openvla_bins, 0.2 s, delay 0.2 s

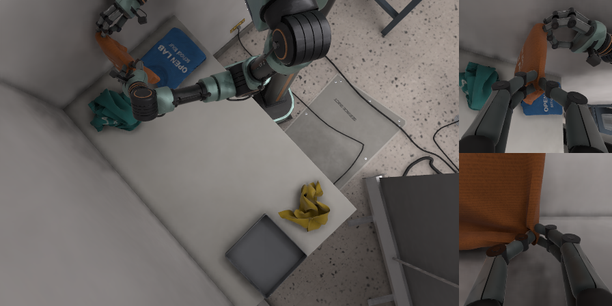R -413 -399 1062, -71 70 6, -9 0 -100, 0, tips 0 -8 144, 12 6 147, -12 7 146. L -323 -272 1043, -39 -60 70, 65 -72 -25, 0, tips 0 12 145, 12 -5 147, -12 -5 147. Base. Camera 1322, 0 -10 -99

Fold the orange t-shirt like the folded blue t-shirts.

128 128 128 128 129 128 0 128 128 128 128 128 128 128 128 128 128 128 128 128 129 128 0 128 128 128 128 128 128 128 128 128 128 128 128
